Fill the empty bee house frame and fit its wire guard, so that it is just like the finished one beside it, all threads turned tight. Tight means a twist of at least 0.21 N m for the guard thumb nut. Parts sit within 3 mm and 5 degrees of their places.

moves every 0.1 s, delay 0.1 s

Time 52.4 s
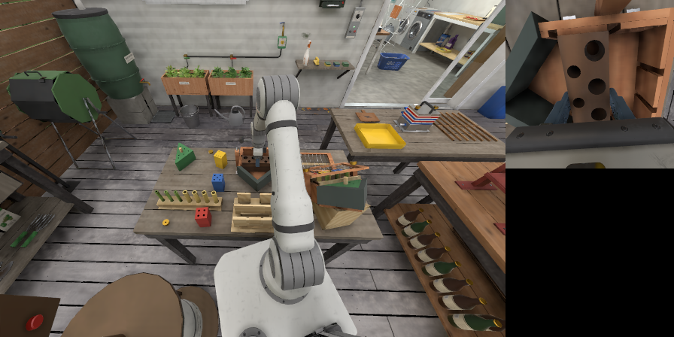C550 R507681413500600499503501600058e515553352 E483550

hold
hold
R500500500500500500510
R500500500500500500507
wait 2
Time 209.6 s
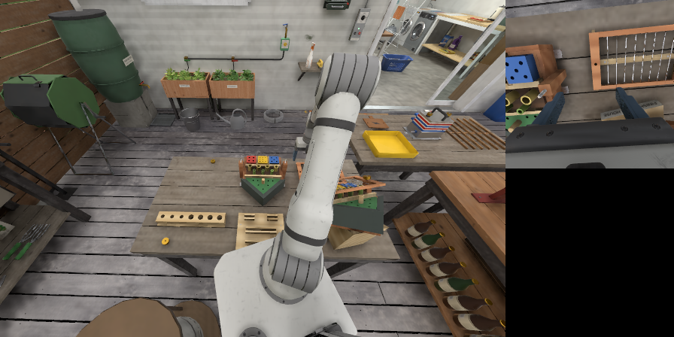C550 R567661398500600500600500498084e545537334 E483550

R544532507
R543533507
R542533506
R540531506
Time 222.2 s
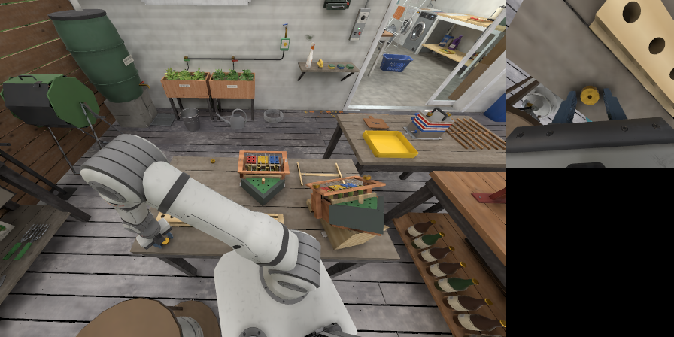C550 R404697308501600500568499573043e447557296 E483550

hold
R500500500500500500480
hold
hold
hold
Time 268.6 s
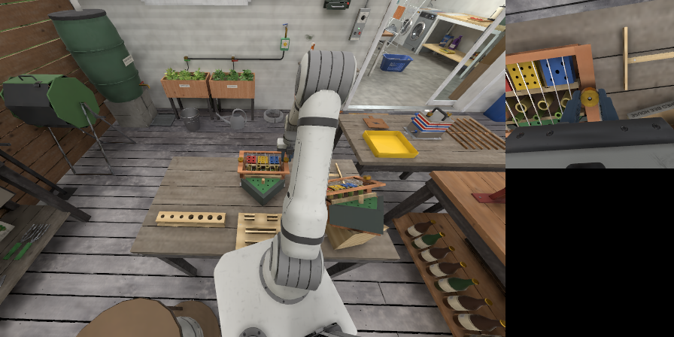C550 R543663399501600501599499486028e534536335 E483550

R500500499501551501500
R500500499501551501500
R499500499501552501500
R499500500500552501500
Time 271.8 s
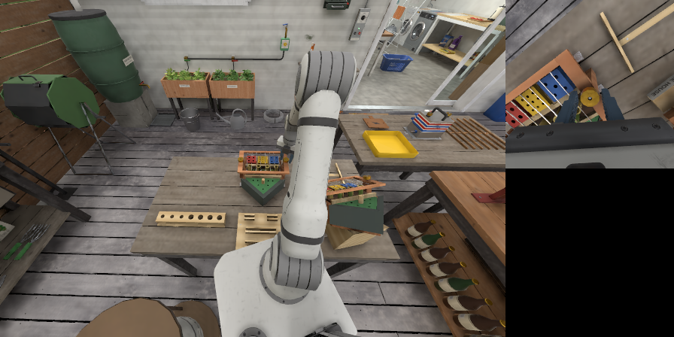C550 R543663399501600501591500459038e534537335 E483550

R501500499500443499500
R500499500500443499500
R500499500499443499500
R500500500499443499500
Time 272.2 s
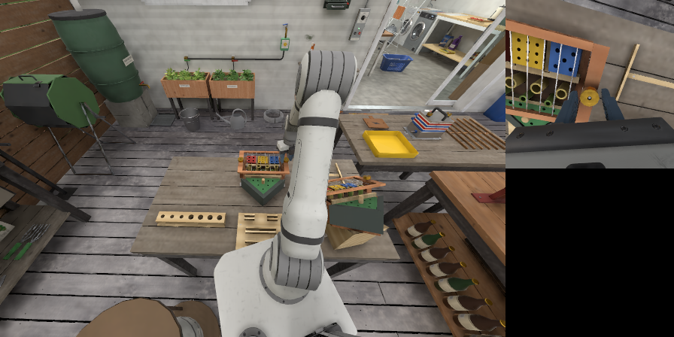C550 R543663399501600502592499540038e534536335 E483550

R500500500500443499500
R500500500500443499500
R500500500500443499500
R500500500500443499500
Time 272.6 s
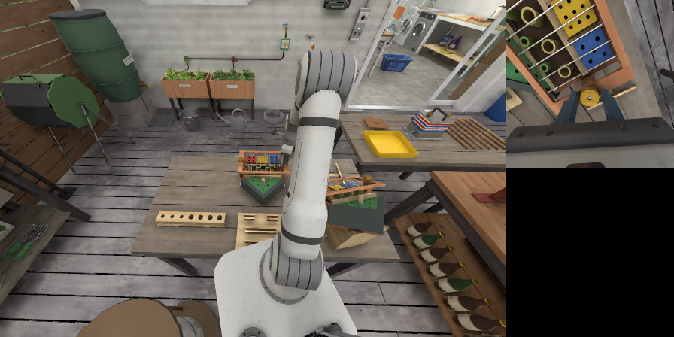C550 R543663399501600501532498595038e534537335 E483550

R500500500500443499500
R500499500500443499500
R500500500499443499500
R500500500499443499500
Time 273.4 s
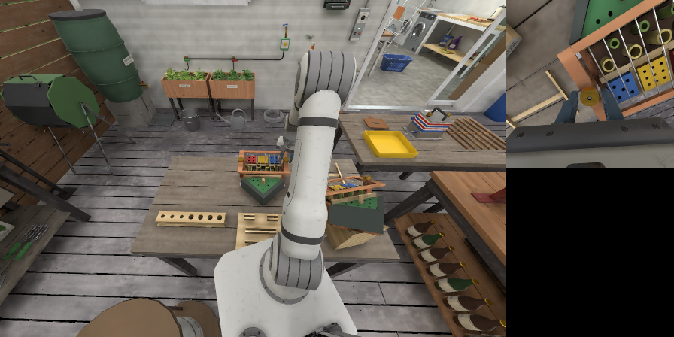C550 R543663399501600501412500547035e534537335 E483550

R500500500501557501500
R500500500500557501500
R500500500500557501496
R500500500500557501500
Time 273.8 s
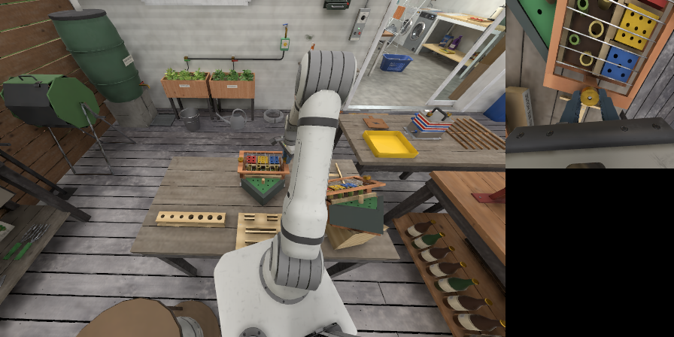C550 R543663399501600501472499596028e534537335 E483550

R500500500501557501500
R500500500501558501500
R500500500500558501500
R500500500500557501500
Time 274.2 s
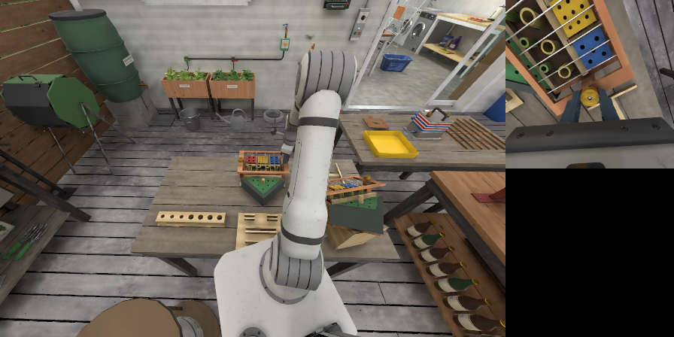C550 R543663399501600502553498585028e534536335 E483550

R500500500500557501500
R500500500500557501500
R500500500500557501500
R500500500501557501500
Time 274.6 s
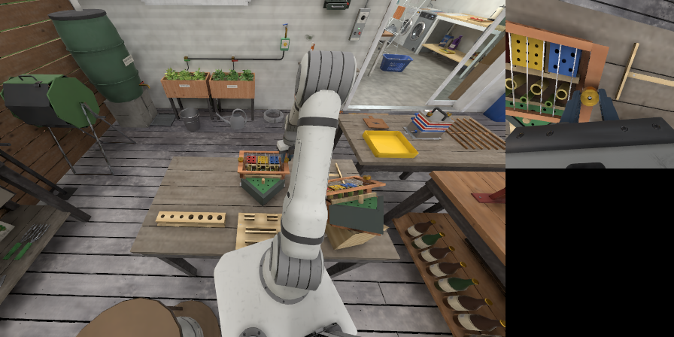C550 R543663399501600501598499518028e534537335 E483550

R500500500501557501500
R500500500501557501500
R500500500500557501500
R500500500500557501500
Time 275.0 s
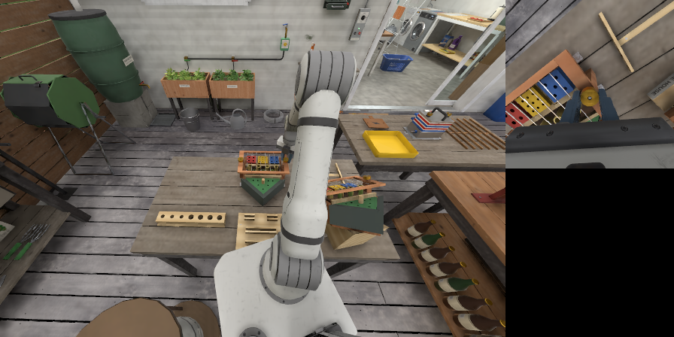C550 R543663399501600501579500439028e534537335 E483550

R500500500501557501500
R500500500501557501500
R500500500501557501500
R500500500501557501500
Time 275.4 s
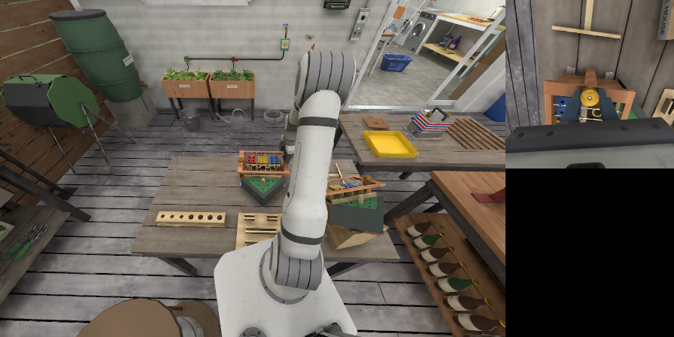C550 R543663399501600501509501400028e534537335 E483550

R500500500501557501500
R500500500501557501500
R500500500500557501500
R500500500500557501500
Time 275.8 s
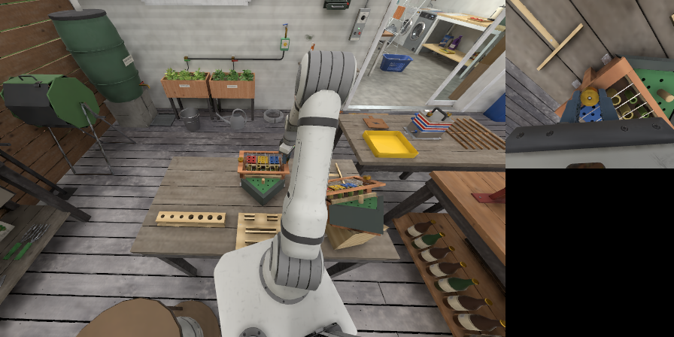C550 R543663399501600502432502427028e534537335 E483550

R500500500500554501500
R500500500500534500500
R500500500500513500500
hold
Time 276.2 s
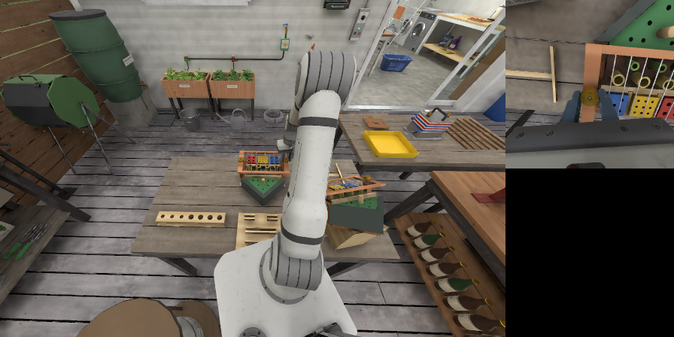C550 R543663399501600501401501488028e534537336 E483550

hold
R500500500500477500510
R500500500500454499500
R500500500500444499500
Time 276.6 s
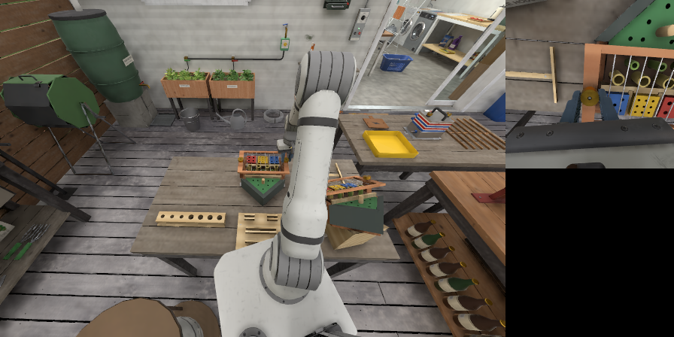C550 R543663399501600501402501478028e534537336 E483550

R500500500500443499500
R500500500500443499500
R500500500500443499500
R500499500499443499500
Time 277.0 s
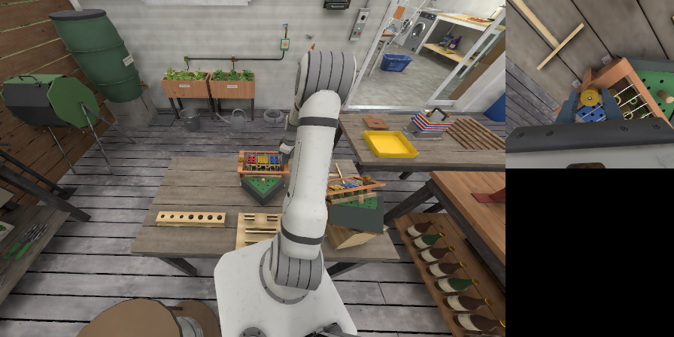C550 R543663399501600502450502413038e534537335 E483550

R500499500499443499500
R500500500499443499500
R500500500500443499500
R500500500500443499500
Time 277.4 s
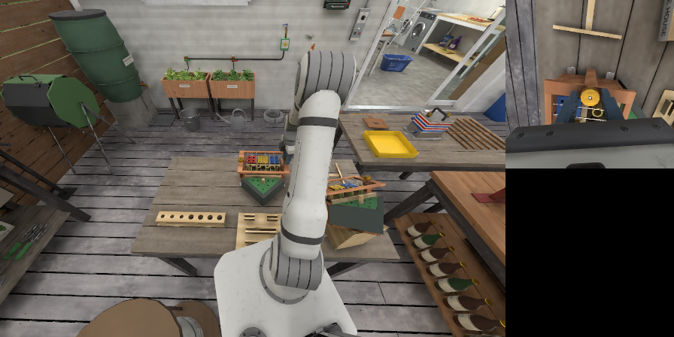C550 R543663399501600501530501405038e534537336 E483550

R500500499499443499500
R500500499499443499500
R500500500499443499500
R501500500500443499500
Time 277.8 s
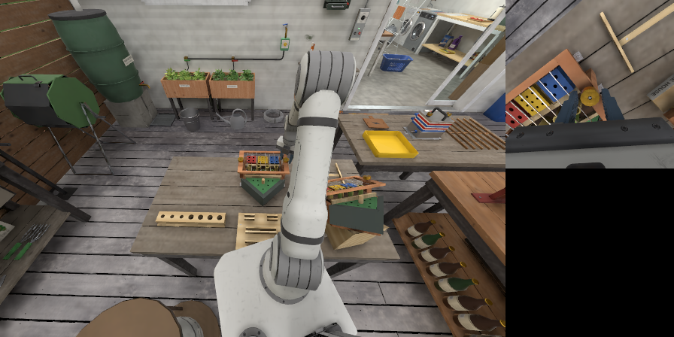C550 R543663399501600501591499459038e534537335 E483550

R500500500500443499500
R500499500499443499500
R500499500499443499500
R500500500500443499500
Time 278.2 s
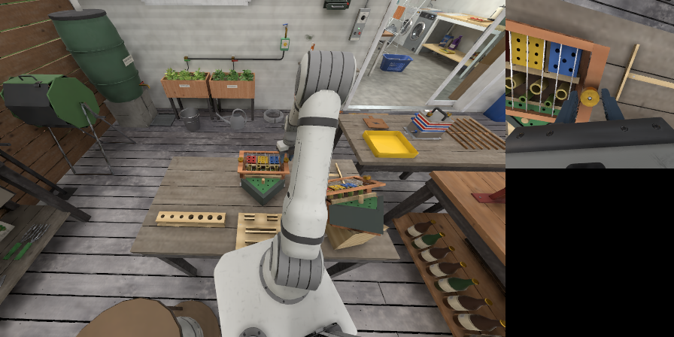C550 R543663399501600501587498549038e534537335 E483550

R500500500500443499500
R500500500499443499500
R500500500499443499500
R500500500500443499500
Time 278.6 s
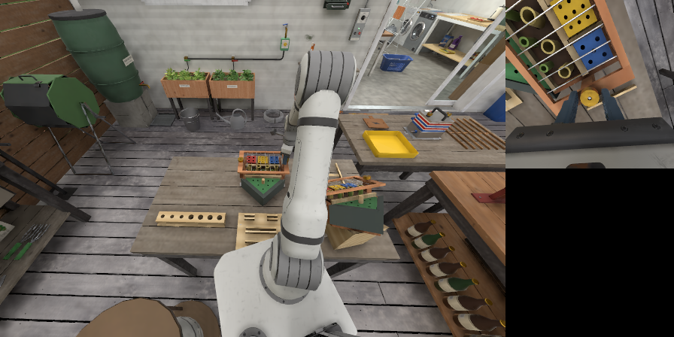C550 R543663399501600501532498595038e534537336 E483550

R500499500500443499500
R500499500500443499500
R500500500499443499500
R500500499499444499500
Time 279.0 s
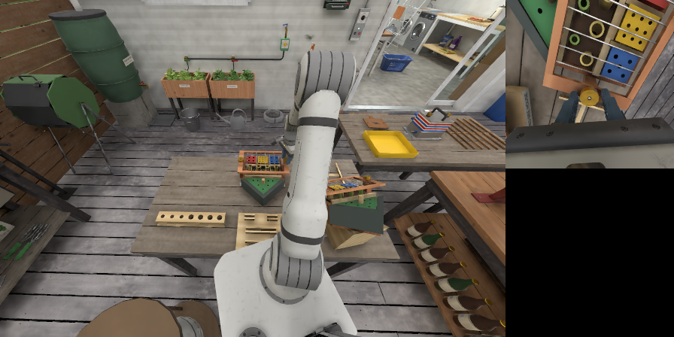C550 R543663399501600502452499587038e534537335 E483550

R500500500500451500488
R500500500500489500500
R501500500500531500500
R500500500500553501500
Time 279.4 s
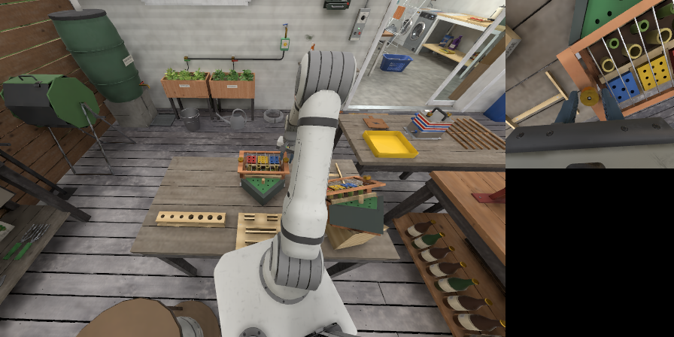C550 R543663399501600501412500548035e534537336 E483550

R500500500501557501500
R500500500501557501500
R500500500501557501496
R500500500500557501500
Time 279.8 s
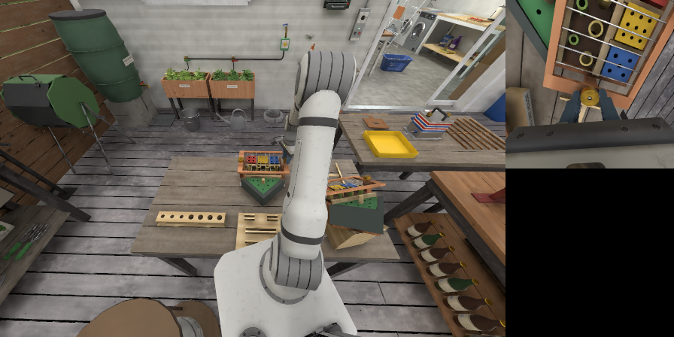C550 R543663399501600501473499596029e534537336 E483550

R500500500500557501500
R500500500501557501500
R500500500501557501500
R500500500500557501500
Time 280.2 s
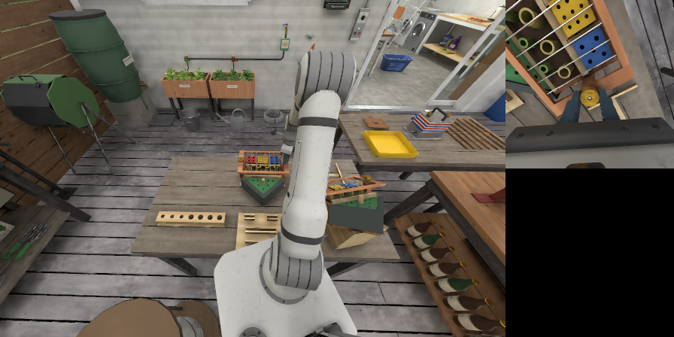C550 R543663399501600501553498585029e534537335 E483550

R500500500500558501500
R500500500500558501500
R500500500501557501500
R500500500501557501500
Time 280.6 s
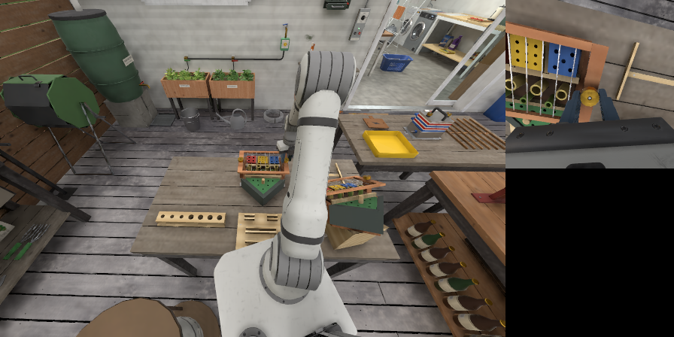C550 R543663399501600501599499517029e534537336 E483550

R500500500501557501500
R500500500500557501500
R500500500501557501500
R500500500501557501500
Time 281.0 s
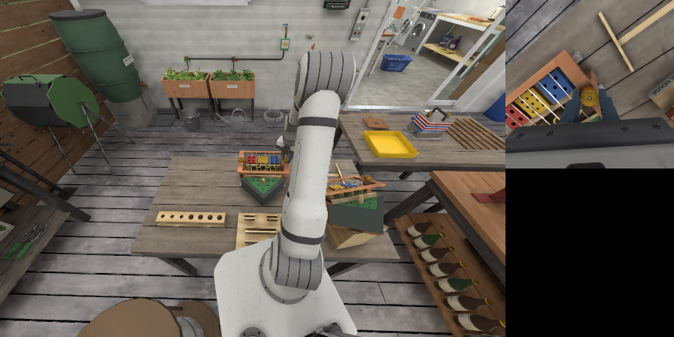C550 R543663399501600501579499439029e534537336 E483550

R500500500501557502500
R500500500501557502500
R500500500501557501500
R500500500501557500500
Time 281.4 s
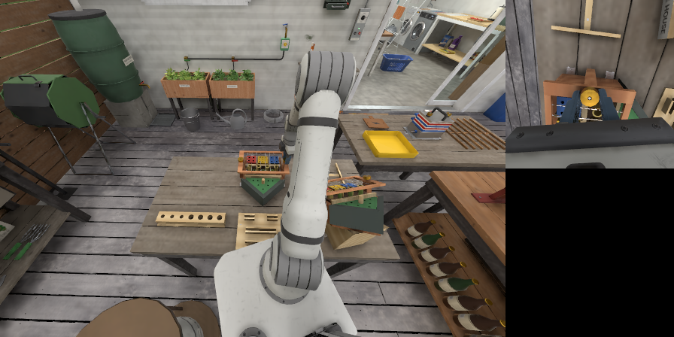C550 R543663399501600501508501400029e534537336 E483550

R500500500501557501500
R500499500501557501500
R500499500500557501500
R500499500500557501500
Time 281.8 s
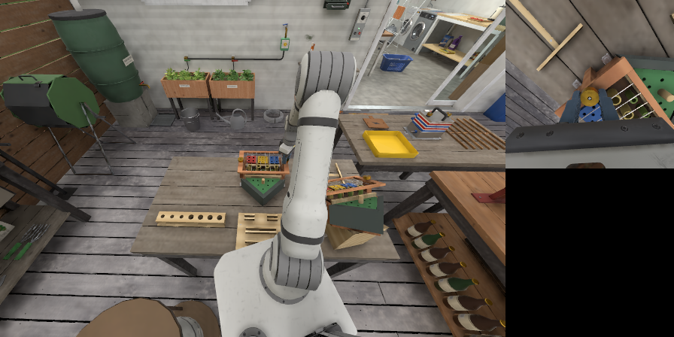C550 R543663399501600501424502435029e534537336 E483550

R500500500501554501500
R500500500501534500500
R500500500500513500500
hold
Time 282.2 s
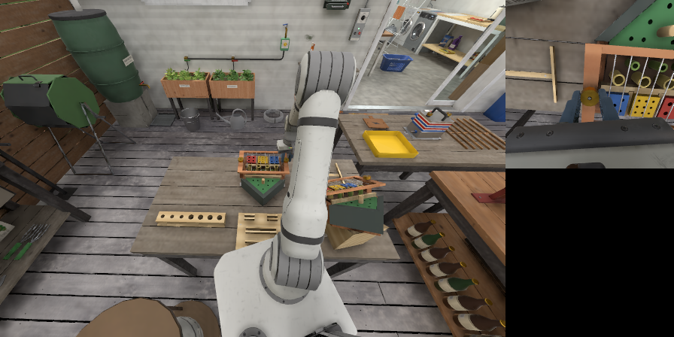C550 R543663399501600502401501489029e534537336 E483550

hold
R500499500500477500510
R500499500500453499508
R500500500500443499500
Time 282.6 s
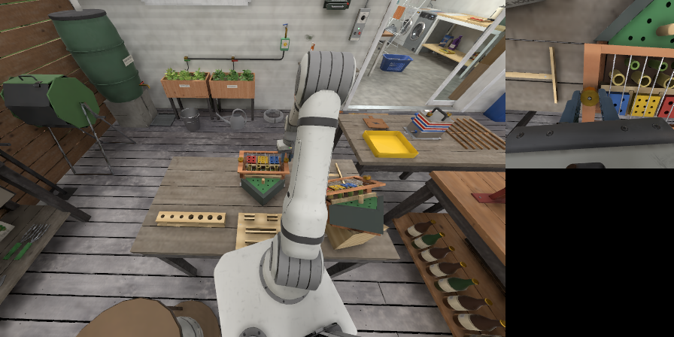C550 R543663399501600501402501479031e534537336 E483550

R500500500499443499500
R500500500499443499500
R500500500499443499500
R500500499500443499500
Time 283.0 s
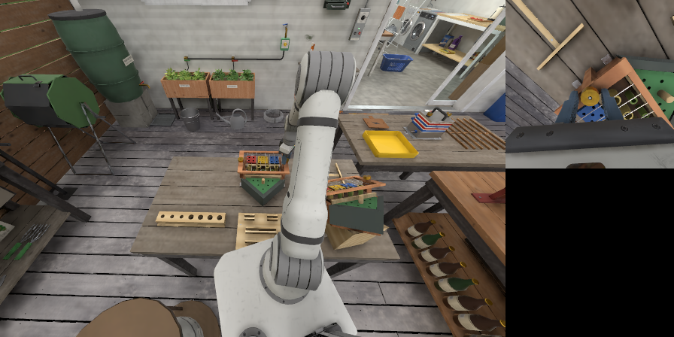C550 R543663399501600501450502414037e534537336 E483550

R500500500500443499500
R500499500499443499500
R500500500499443499500
R500500500499443499500
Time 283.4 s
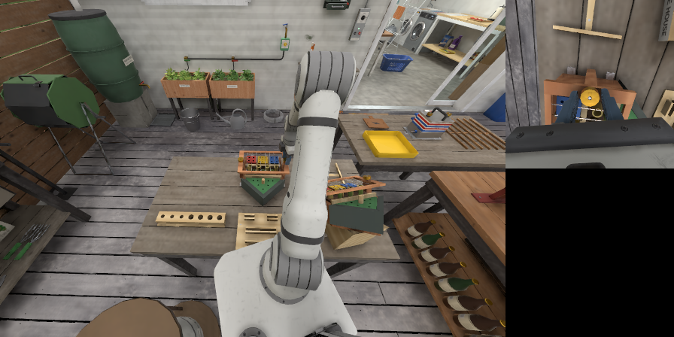C550 R543663399501600501530501405037e534537336 E483550

R500500500500443499500
R500500500500443500500
R500500499499443499500
R501500500499443499500
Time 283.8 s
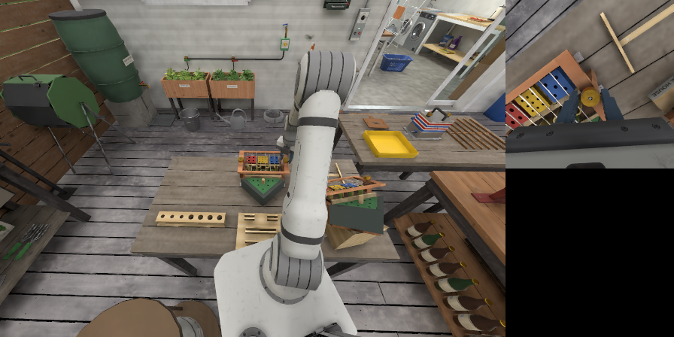C550 R543663399501600502591500458037e534537336 E483550

R500499500500443499500
R500499500500443499500
R500500500500443499500
R500500500499443499500
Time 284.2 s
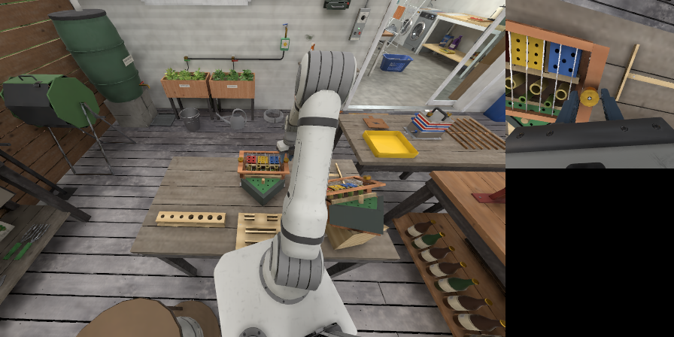C550 R543663399501600502592498539037e534537335 E483550

R500500500499443499500
R500500500500443499500
R500500500500443499500
R500499500500443499500
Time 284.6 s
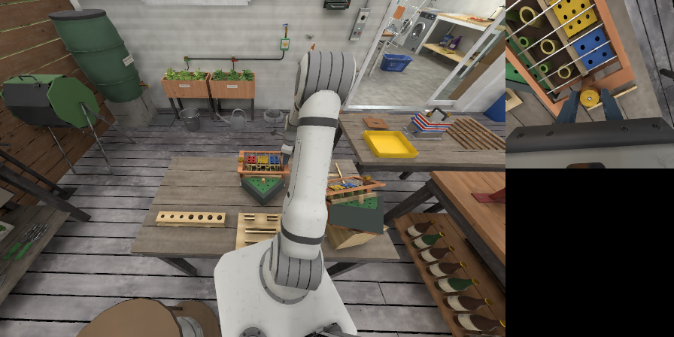C550 R543663399501600501532498595037e534537336 E483550

R500499500500443499500
R500500499500443499500
R500500499499443499500
R500500500499443499500
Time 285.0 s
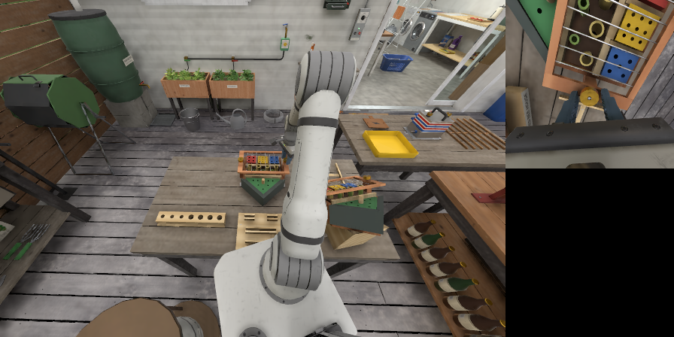C550 R543663399501600502452499588037e534537335 E483550

R500500500500450499489
R500500500500489500500
R500500500500531501500
R500500500500553501500
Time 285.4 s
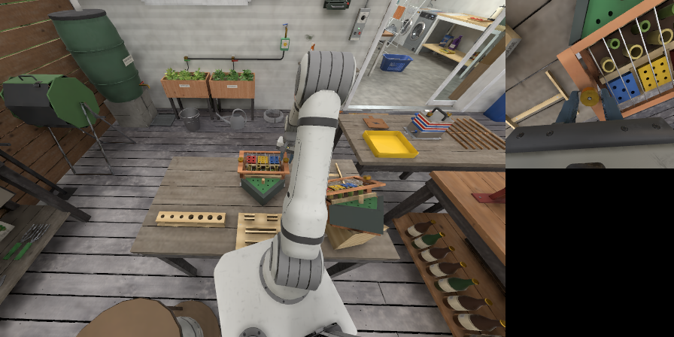C550 R543663399501600501412500548032e534537336 E483550

R500500500501557501500
R500500500501557501500
R500500500500557501497
R500500500500557501500
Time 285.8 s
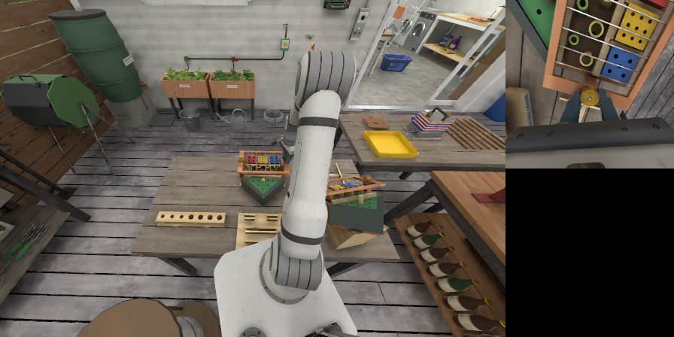C550 R543663399501600502472499596028e534537336 E483550

R500500500500557501500
R500500500500557501500
R500500500500557500500
R500500500501557500500
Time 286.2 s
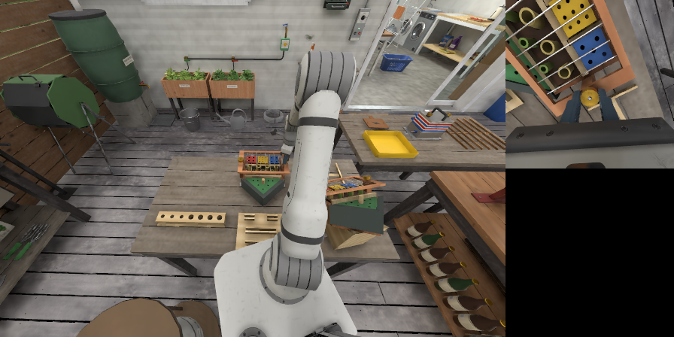C550 R543663399501600501552499585028e534537336 E483550

R500500500501557501500
R500500500501557501500
R500500500500558501500
R500500500500558501500
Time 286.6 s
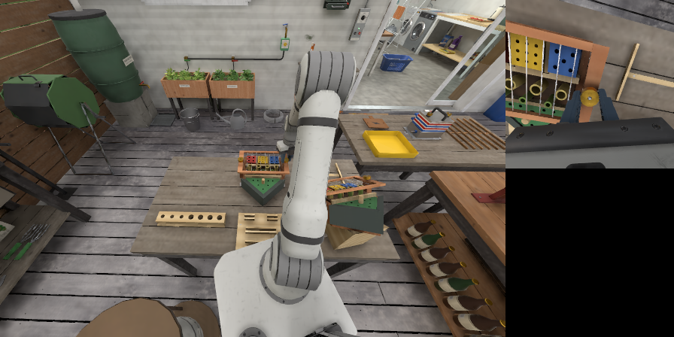C550 R543663399501600502598499519028e534537336 E483550

R500500500501557501500
R500500500501557501500
R500500500501557502500
R500500500501557502500
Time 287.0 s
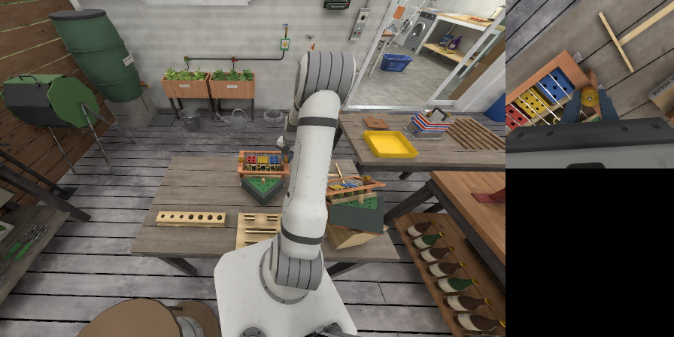C550 R543663399502600501579500439028e534537336 E483550

R500500500500557501500
R500500500500557501500
R500500500501557501500
R500500500501557501500
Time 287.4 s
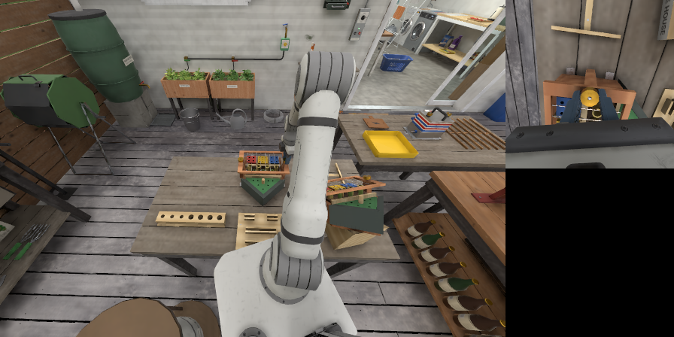C550 R543663399501600501509501400028e534537336 E483550

R500500500501557501500
R500500500501557501500
R500500500501557501500
R500500500501557501500
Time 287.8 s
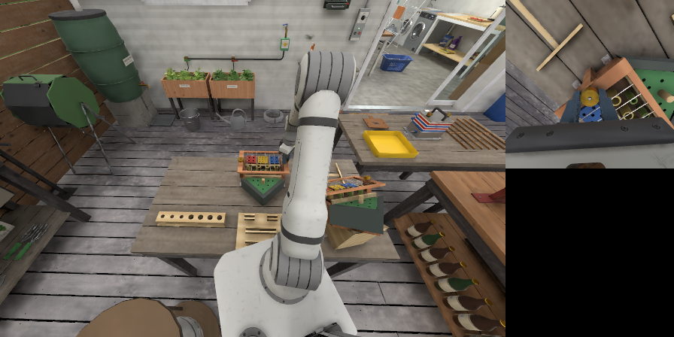C550 R543663399501600501425501434028e534537336 E483550

R500500500500554501500
R500500500500534500500
R500500500500513500500
hold
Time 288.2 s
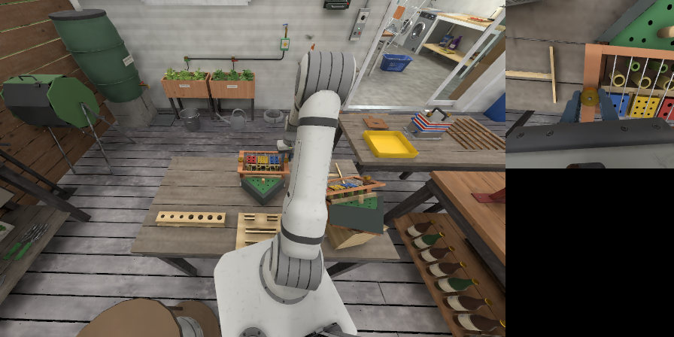C550 R543663399501600501401501488028e534537336 E483550

hold
R500499500500477500509
R500499500500453499500
R500499500500443499500
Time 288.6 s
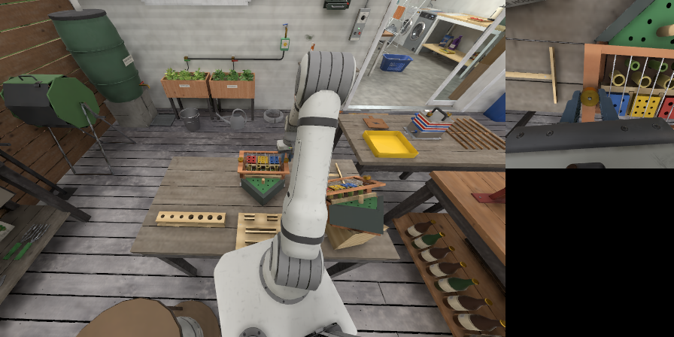C550 R543663399501600501402501478028e534537336 E483550

R500500500500443499500
R500500500500443499500
R500500500499443499500
R500500500499443499500
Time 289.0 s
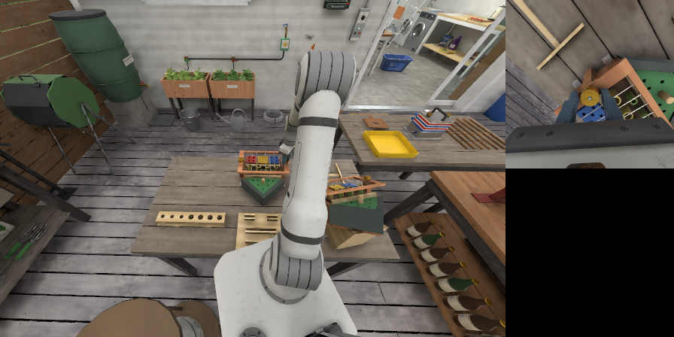C550 R543663399501600502450502413037e534537336 E483550

R500500500499443499500
R500500500500443499500
R500500500500443499500
R500500500500443499500
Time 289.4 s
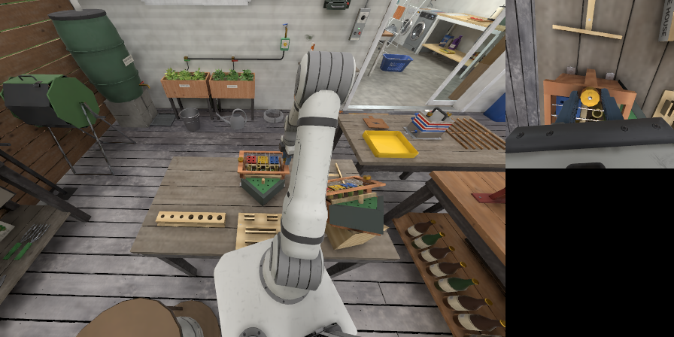C550 R543663399501600501531501405037e534537336 E483550

R500500500499443499500
R500499499499443499500
R500499499499443499500
R501500500500443499500
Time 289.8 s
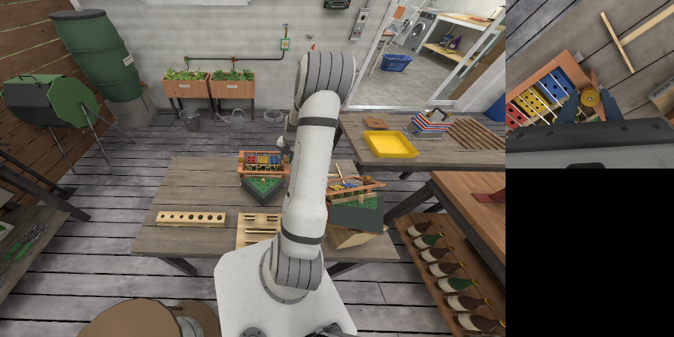C550 R543663399501600501591500459037e534537336 E483550

R500500500500443499500
R500500500499443499500
R500500500499443499500
R500500500500443499500
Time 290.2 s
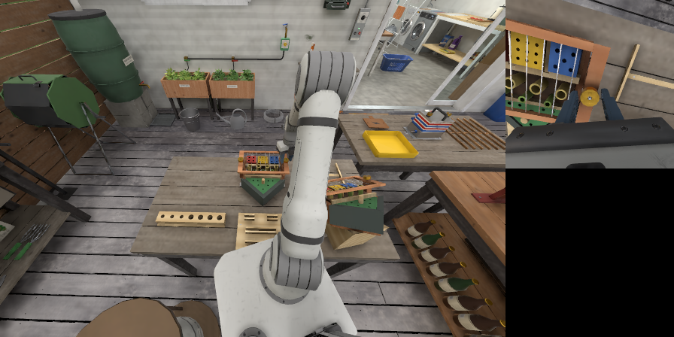C550 R543663399501600501592498540037e534537336 E483550

R500500500500443499500
R500499500499443499500
R500500500499443499500
R500500500500443499500
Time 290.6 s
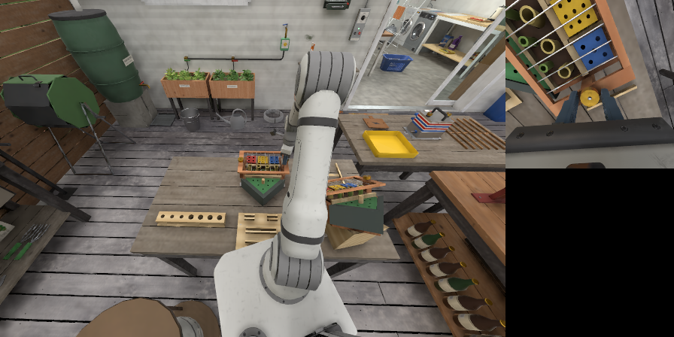C550 R543663399501600501532499595037e534537336 E483550

R500500499500444499500
R500499500500444499500
R500500500499443499500
R500500500499443499500
